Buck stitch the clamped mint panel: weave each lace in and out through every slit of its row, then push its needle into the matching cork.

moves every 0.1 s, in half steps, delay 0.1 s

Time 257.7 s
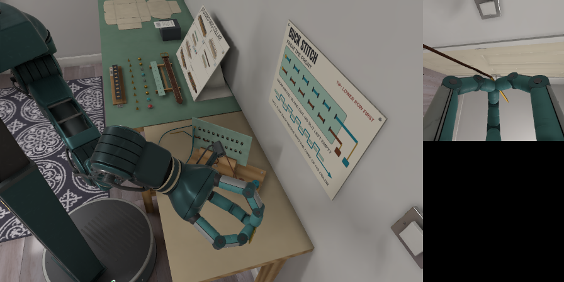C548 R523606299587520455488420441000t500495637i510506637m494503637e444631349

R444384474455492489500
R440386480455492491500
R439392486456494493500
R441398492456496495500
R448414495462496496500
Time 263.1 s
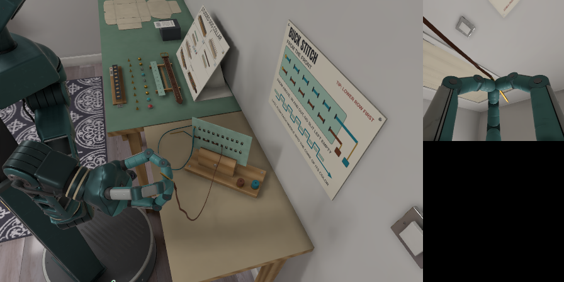C548 R488607321597476499477405521000t500495637i510506637m494503637e423666340

R463582599472468499500
R463578601470468499500
R465576601468466499500
R467576601466464498500
R469574601462464498500
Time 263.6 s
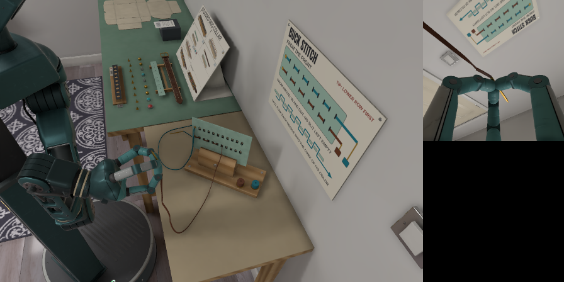C548 R479629348592478532467414538000t500495637i510506637m494503637e415689349

R475574602456462497500
R486576597450462497500
R509576581448462498500
R533574566445466502500
R567574551447476506500
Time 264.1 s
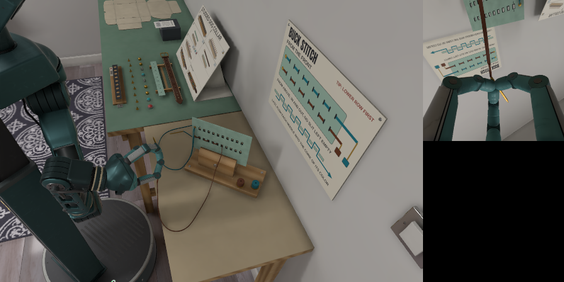C548 R476649374576498566449435557000t500495637i510506637m494503637e414702362

R593576538451484511500
R603572533460494516500
R607570533468504519500
R603574537474512521500
R596578540477516524500
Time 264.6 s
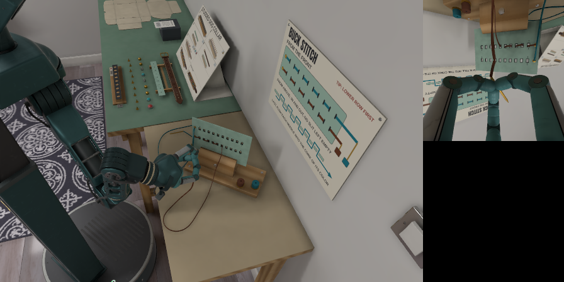C548 R501670384567533567450453573000t500495637i510506637m494503637e431703375

R584584545480520522500
R571586548478522522500
R552578544478520518500
R534566538480518514500
R519550526487514511500
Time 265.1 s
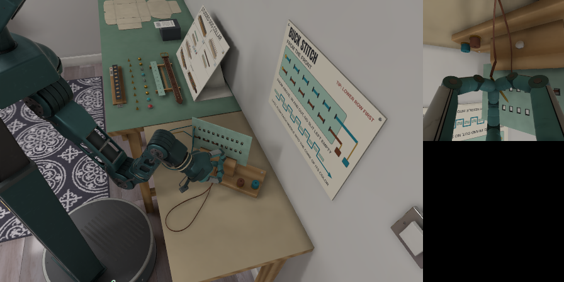C548 R519692396567557548471461587000t500495637i510506637m494503637e439706395

R512534517491510507500
R505518509
R502506502498502500500
R500498500
hold
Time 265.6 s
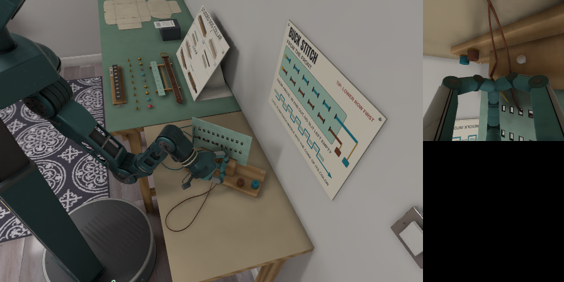C548 R521699399567562540478465591000t500495637i510506637m494503637e438708402

hold
hold
R505492507498502502500
R509484513
R506484515
R503488512
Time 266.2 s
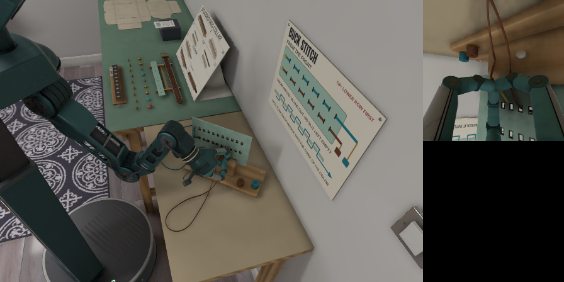C548 R523697400567563539479466592000t500495637i510506637m494503637e440707403

R503490510
R503490512
R503490512502500500500
R503490512504500500500
R503490512504500500500
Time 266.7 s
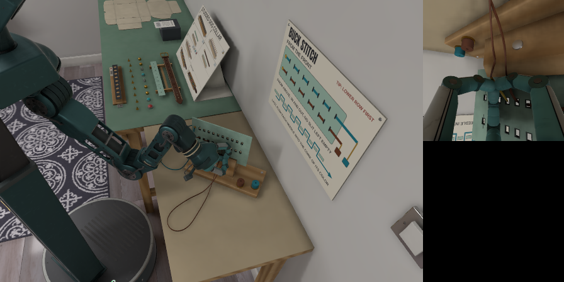C548 R523694403567563539479465591000t500495637i510506637m494503637e443705404

R503490512506500499500
R501494510508500497500
R501496506508500497500
R500500502510500497500
R500502502514500498500
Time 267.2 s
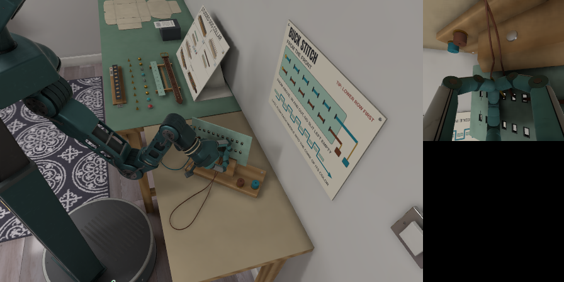C548 R524692406568559543478460589000t500495637i510506637m494503637e443705404

R500502502514500498500
R500502502510500499500
R500502502506500499500
hold
hold
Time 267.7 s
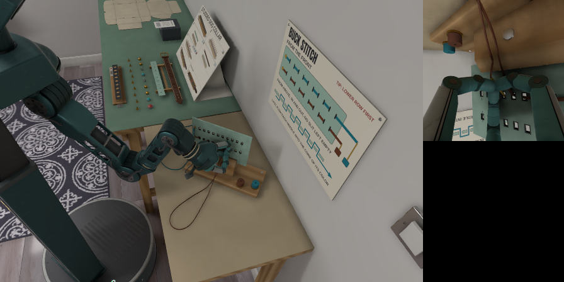C548 R524693406569554548478453585000t500495637i510506637m494503637e441706403

Rt500513490i484491486m516491485
Rt500510493i488493491m512493490
R502504500t500508495i491495493m510494493
R502508498t500507496i493496495m508495494
R502514496t500506496i494497495m506496495
R501518492t500505497i495497496m505497496
R501524488t500504498i496498497m505497497
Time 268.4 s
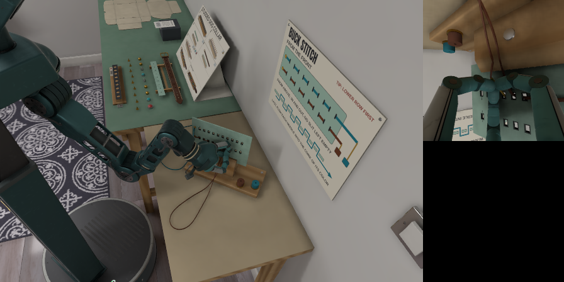C548 R524693406570553548477453585000t500495637i510506637m494504637e441706402

R500528484m505497497
R501528486t500503498i496498498m504497498
R501526488
Rt500503498
R500510498i498499499m504498498
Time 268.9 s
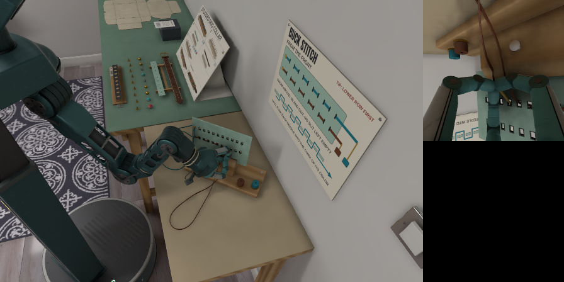C548 R523697403569553549477452585000t500494638i509505636m493504637e439708401

hold
hold
hold
hold
hold
hold
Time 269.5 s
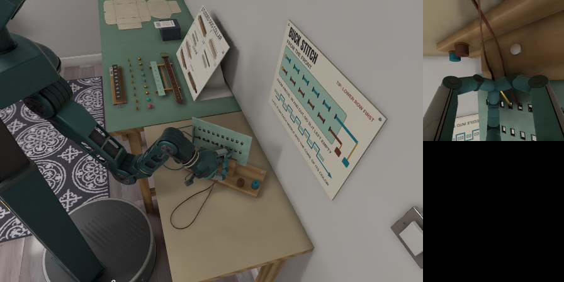C548 R524698403569554548478452585000t500494638i509505636m493504638e438708401

R498488502502498496500t500504497i497499498m505497497
R496478502505498494500m506497496
R496474504507498493500
R497476508507498493500
R501478510507498493500
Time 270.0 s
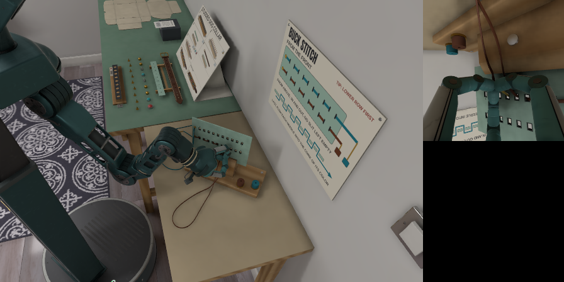C548 R523693404571549551474450583000t500494638i508505636m493504638e438708400

R503482512505500494500
R501488510505500494500
R501492508
R501492506502498496500
R501490508502498496500
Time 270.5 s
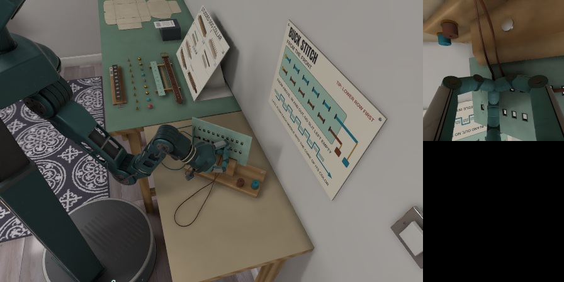C548 R523689406572543553472448581000t500494638i508505636m493504638e438708401

R501492506504500496500t500505497
R501492506i497498498
R501490506
R502490504
R500494502
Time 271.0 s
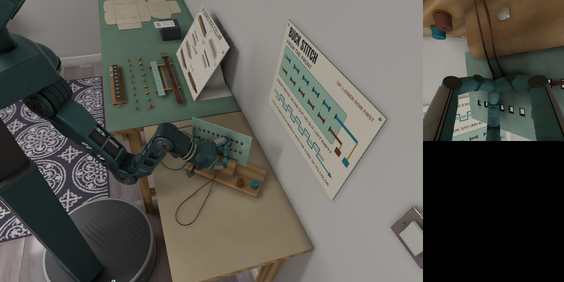C548 R524687408573541555470447579000t500494638i508505636m493504638e439708401

R500498502
hold
Rt500504497
hold
Rt500500497i499500499m503498497
Rt500494498i503502500m497502498
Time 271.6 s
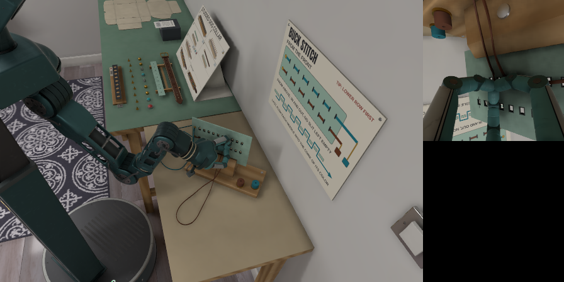C548 R524686408573541555470447579000t500495638i508505636m493504637e439707401

Rt500490500i506503501m493504499
Rt500492500
Rt500495500i506503502
Ri505503502
hold
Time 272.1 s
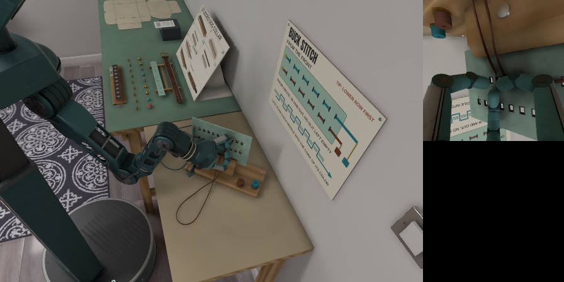C548 R524686408573541555470447579014t500484637i513507636m487508636e439707401

Ri504502501
Rm499501501
R498502500i502501501
R497502494
R492504485
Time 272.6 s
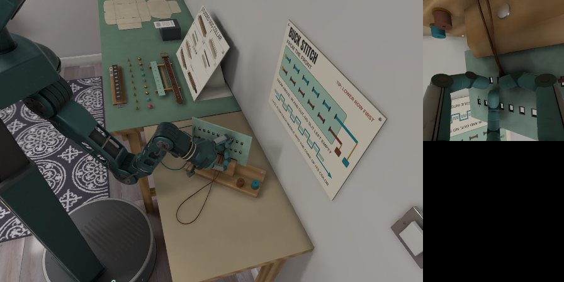C548 R524686408573541555470447579017t500484636i516509637m486508637e439707401

R488502479i499500500
R486500476i498499500
R481494474i498499499
R477486471
R497468474498506496500
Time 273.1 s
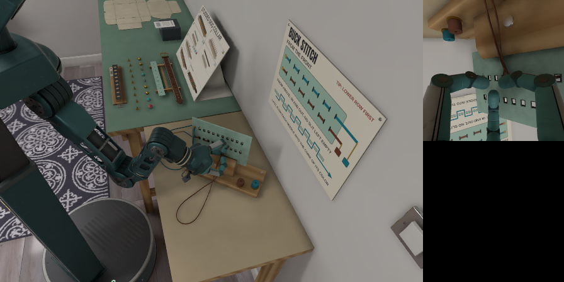C548 R520686402573541555470447579017t500484636i515509637m486508637e438708398

R522450478499514492500
R540430482501522488500
R550414483503526486500
R554400484508534485500
R556390488514540481500
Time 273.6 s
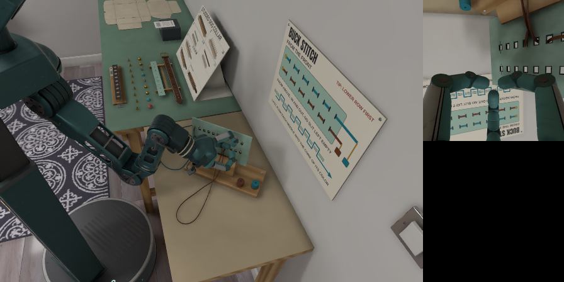C548 R528668396585533541479448583016t500484636i515508636m486508637e446701396

R553390496522544478500
R548394503531546477500
R541412510537546478500
R533428516539546478500
R524450521543546478500
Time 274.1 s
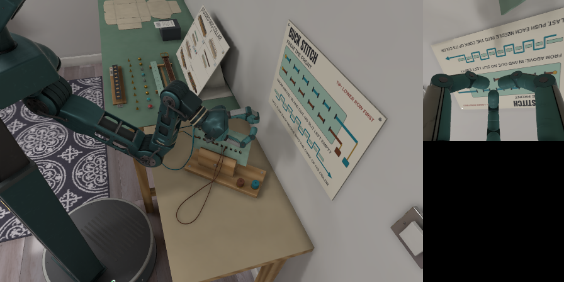C548 R541641395599509508500430571016t500484636i515508636m486508637e460686404

R519466526544544481500
R513484528542544480500
R507498531542544480500
R500514534542544482500
R496526538542546482500
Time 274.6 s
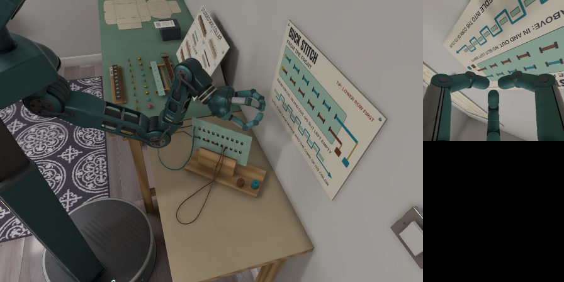C548 R545635401595496468508407536016t500484636i515508636m486508637e464681421

R490538541540546480500
R483548544538548480500
R475558546538550480500
R471566549536550480500
R466574551533550477500
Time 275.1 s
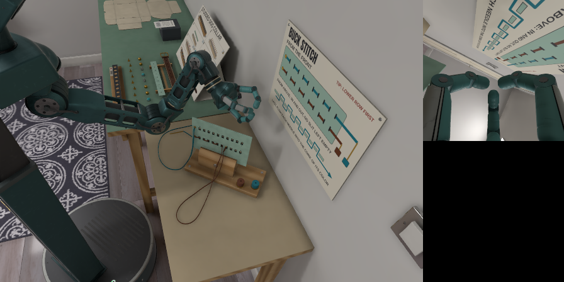C548 R540648412571499429498400499016t500484636i515508636m486508637e460682437

R464580551529550475500
R462586550529552473500
R465588547529552473500
R468590541529552473500
R473592531527550473500
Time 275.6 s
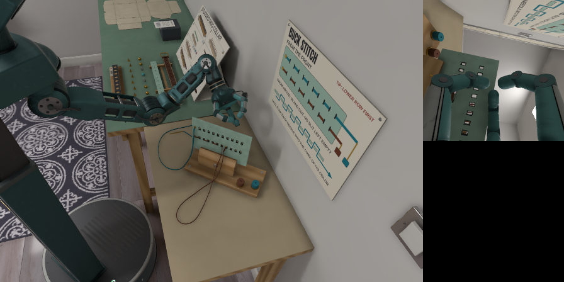C548 R530670424532509406469407481016t500484636i515508636m486508637e456682448

R478588520527550475500
R485580510528548479500
R490564501526542483500
R494546495522532486500
R497530494517524492500
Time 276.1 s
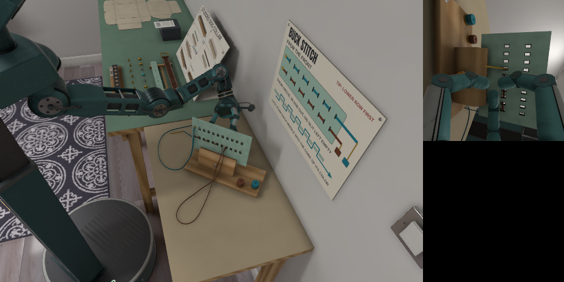C548 R524691428494528404443420480016t500484636i515508636m486508637e459674450

R498518496511516495500
R498508498506508497500
hold
R500500500
hold
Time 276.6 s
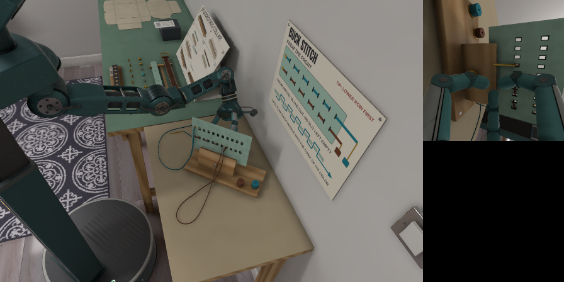C548 R524695427485535408438424481016t500484636i515508636m486508637e462670449

hold
R503498494502498496500
R503496488507496491500
R504492482514494485500
R504490478516494482500
R505488474518494478500
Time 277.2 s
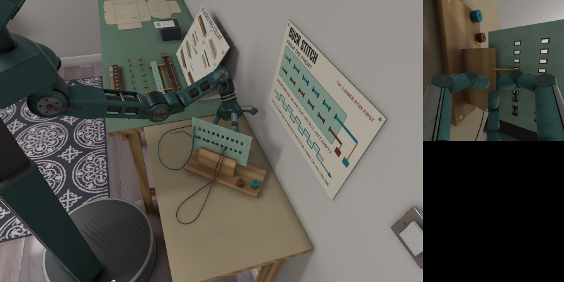C548 R525694424492543410433431473016t500484636i515508636m486508637e460675446

R505486472521492476500
R505486474518492478500
R504490478514494481500
R504498480509496487500
R502504482505498492500
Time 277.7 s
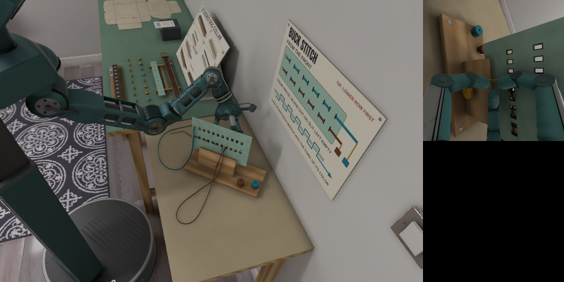C548 R526691418507557418424450459016t500484636i515508636m486508637e457685440

R502510482502500496500
R502510484
R501506490
R500502496
hold
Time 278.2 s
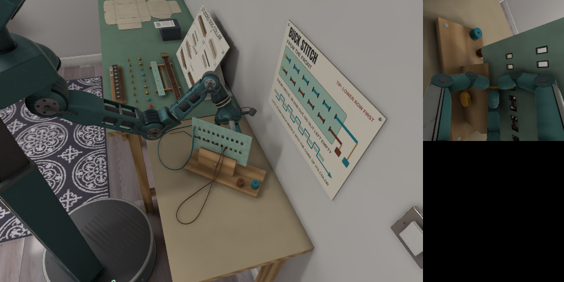C548 R527693415509558419423453458016t500484636i515508636m486508637e456688436

hold
Rt500505500i496498500m505497499
hold
Rt500505500i496498500m505497500
Rt500504500i496498500m504498500
Rt500504500i496498500m504498500
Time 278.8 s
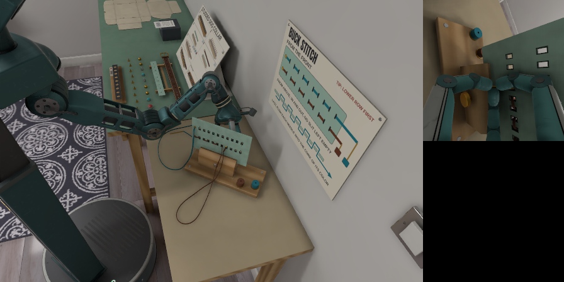C548 R527693414509558419423453458006t500489637i511506636m491505637e456688436

Rt500505500i496498500m500500499
Rt500506499i495497499m500500499
Rt500502498i498499498m502499498
Rt500503496i496497495m507496496
hold
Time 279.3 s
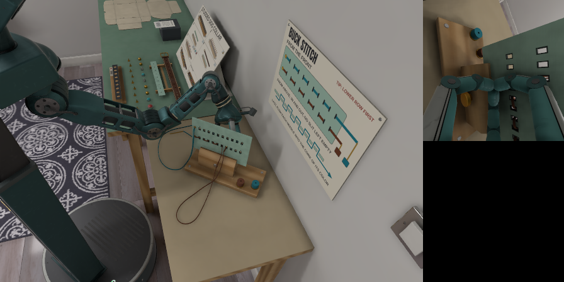C548 R527693415509558419423453458002t500492637i508504637m490506637e456688436

R502504502t500505497i494497496m508495496
R505508511t500505496i493496495m509495495
R508512517m510494495
R510512517t500506495i492495493m510494493
R507508513m511494493
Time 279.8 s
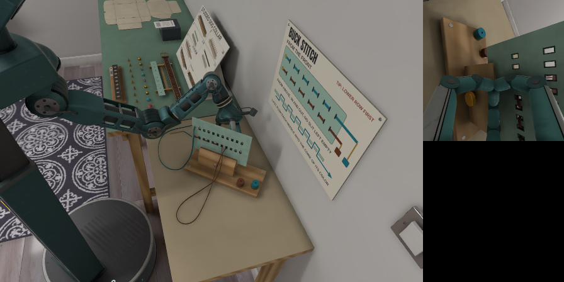C548 R528695417508558419423453458002t500492637i508504637m490506637e456688437

Rt500507494i491495492m512493492
Ri490494492
Rt500508494i489494491m513493491
hold
Rt500509493i488493490m514492490
R499504508506500501500
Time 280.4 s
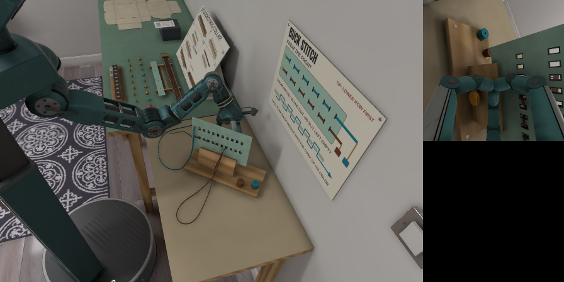C548 R529696418509558419423453458002t500493637i507504637m490506637e456687438

R493510523514500501500
R489520543524502501500
R483530563534502500500
R477538580544502501500
R474544596554502504500
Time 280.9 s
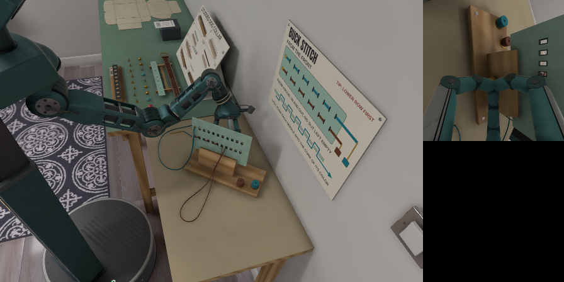C548 R526701429508574433422462450001t500493637i507504637m490506637e456687439

R469546605562504505500t500510492i487492488m516491488
R466546609564504505500t500511490i485491486m518490486
R465542605560504506500t500513489i484491484m519489484
R466538593556504506500
R472532573546502505500
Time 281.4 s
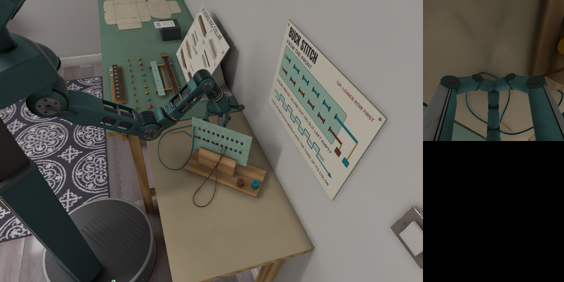C548 R517714458503598479422489439001t500493637i507504637m490506637e452692439

R481530550532502505500
R489528527518502504500t500511490i486492486m517490486
R497530512508500501500t500510492i487493488m516491488
R500524502t500509492i488493489m515491489
R500512500
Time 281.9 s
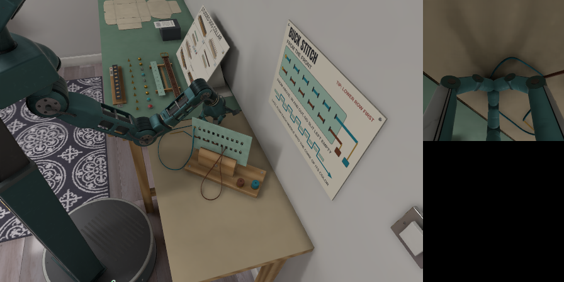C548 R514722468500600500421500438001t500493637i507504637m490506637e447698437

hold
hold
hold
hold
hold
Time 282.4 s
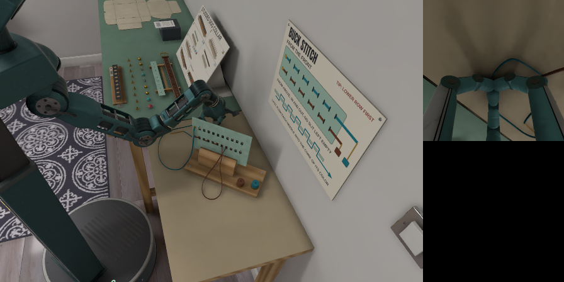C548 R514722468500600500421500438001t500493637i507504637m490506637e447698437

hold
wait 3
Rt500507494i490494491m513492491
Rt500500496i497498495m506497495
Rt500493500i505503499m498501499
Rt500491500i507504500m496502500
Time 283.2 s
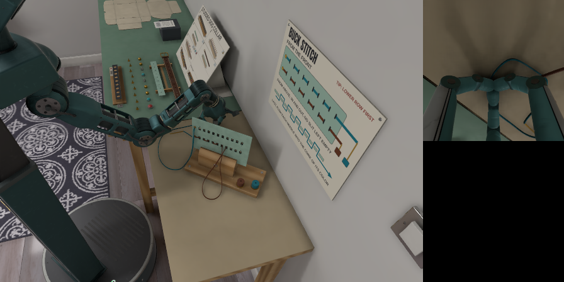C548 R514722468500600500421500438001t500493637i507504637m490506636e447698437

Rt500491501i508505501m495503501
Ri504503501
Rm499501500
hold
R500492500
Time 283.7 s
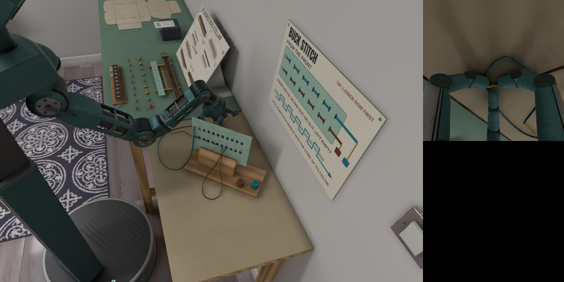C548 R514722468500600500421500438017t500482636i514508637m486508636e447699437

R498480498500496500500
R498478498500486500500t500501500
R496486496500472500500
R493492493500460500500
R491492491502448500500t500501500
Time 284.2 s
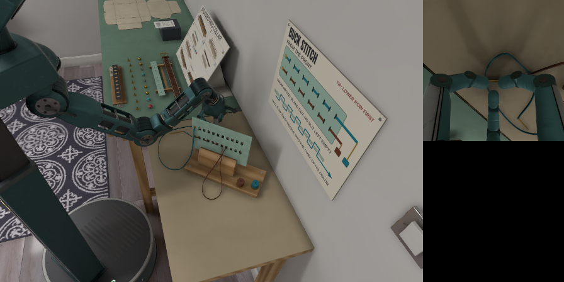C548 R513719468500600500428500430017t500483637i514508637m486508636e448697436

R489490489502442500500
R489488489500438500500
R489490489500436502500
R489490489500438502500
R491492489500446500500
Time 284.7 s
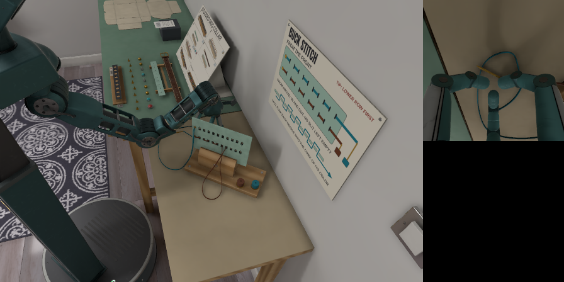C548 R510716465500600500474500403016t500484637i514508637m486508636e452695432

R493492493500456500500
R492494495500466502500
R494496495500476502500
R498496498500488500500
R500498500500496500500
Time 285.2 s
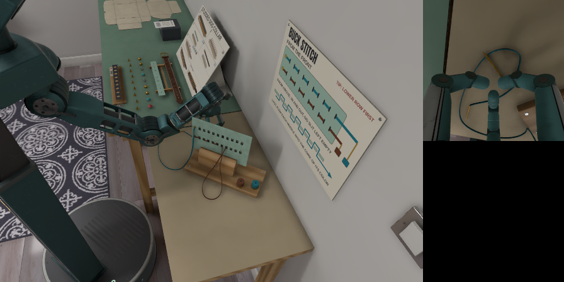C548 R508715463500600500512500401016t500484637i514508637m486508636e455691431

hold
hold
R506512505500498500500
R513524509500496500500
R515528510500494500500
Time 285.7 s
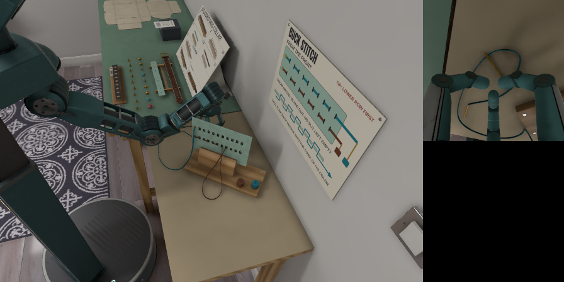C548 R509715463500600500515500401016t500484637i514508637m486508636e456691431

R513526509500494500500
R508524505
R502520500
R497514494
R495506487
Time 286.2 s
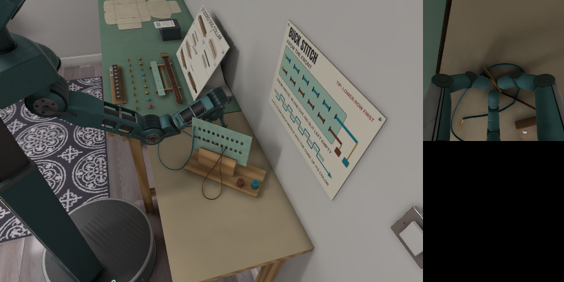C548 R511722465500600500518500402016t500484637i514508637m486508636e456690432

R495504487
R497506492
hold
R498504498
hold
